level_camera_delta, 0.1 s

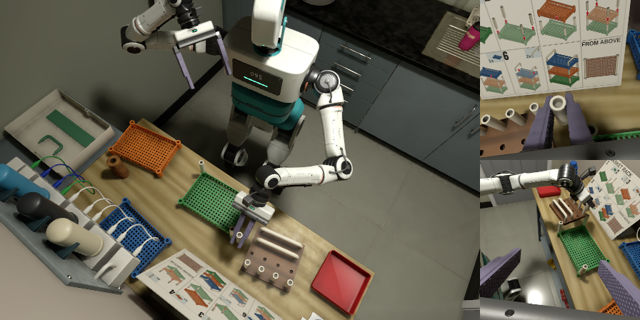R -92 738 705, 34 71 -62, -88 0 -48, 128. L 3 998 217, -36 71 -61, -86 0 51, 19. Base. Camera 1163, 1 88 47, 100 -1 0

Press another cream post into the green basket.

R500500500 L462475520500509500481 B500500500
